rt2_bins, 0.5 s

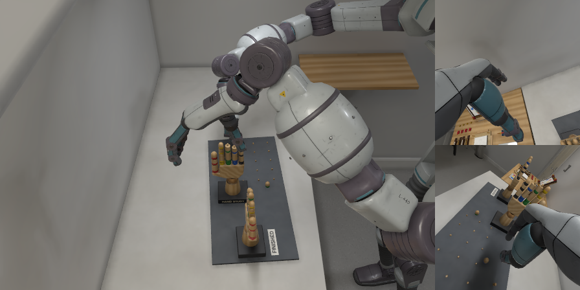R 685 -290 151, 2 1 -100, 18 98 1, 15, tips 21 33 153, 23 83 155, 8 54 93. L 804 204 570, 1 0 -100, -100 0 -1, 119, tips 22 14 152, 30 -130 154, 6 -130 154. Base. Camera 841 861 1215, -6 -72 -69, -99 14 -5

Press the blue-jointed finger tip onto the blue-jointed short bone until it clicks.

0 122 112 67 127 130 126 223 128 128 128 128 128 128 128 128 128 128 128 128 128 128 128 0 128 128 128 128 128 128 128 128 128 128 128 128
